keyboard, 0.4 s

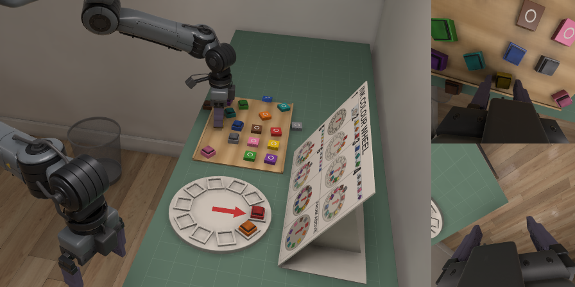R -197 684 515, 0 100 0, -53 0 -85, 94. L 25 807 1179, 0 100 0, -6 0 -100, 46. Base. Camera 1641, 1 61 79, 100 -2 0

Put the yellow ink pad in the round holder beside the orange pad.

L> f6 x26
